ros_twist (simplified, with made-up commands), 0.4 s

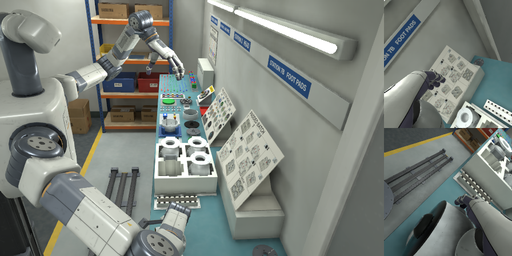R 398 -164 102, -2 -11 -99, 13 99 -11, 96, tips 15 -35 108, 21 128 109, 4 129 110, -12 129 106, -29 120 89. L 490 193 607, 0 0 -100, -71 71 0, 96, tips 15 21 118, 21 -115 119, 4 -115 120, -12 -116 117, -28 -113 96. Base. Camera 204 -817 929, 34 82 -47, 93 -36 4

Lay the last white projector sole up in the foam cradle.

right_twist: {linear: {x: 0.000, y: 0.000, z: 0.000}, angular: {x: 0.00, y: 0.00, z: 0.00}}
right_gripper: {position: 0.096}
right_thumb: {thumb_x: 0.000, thumb_y: -0.003, thumb_z: -0.004}
right_index: {index_x: 0.000, index_y: 0.001, index_z: -0.001}
right_middle: {middle_x: 0.000, middle_y: 0.003, middle_z: -0.002}
right_ring: {ring_x: 0.000, ring_y: -0.008, ring_z: 0.007}
right_little: {little_x: -0.001, little_y: 0.004, little_z: -0.002}
left_twist: {linear: {x: 0.000, y: 0.000, z: 0.000}, angular: {x: 0.00, y: 0.00, z: 0.00}}
left_gripper: {position: 0.096}
left_thumb: {thumb_x: 0.000, thumb_y: 0.000, thumb_z: 0.000}
left_index: {index_x: 0.000, index_y: 0.000, index_z: 0.000}
left_middle: {middle_x: 0.000, middle_y: 0.000, middle_z: 0.000}
left_ring: {ring_x: 0.000, ring_y: 0.000, ring_z: 0.000}
left_little: {little_x: 0.000, little_y: 0.000, little_z: 0.000}
cmd_vel: {linear: {x: 0.000, y: 0.000}, angular: {z: 0.000}}
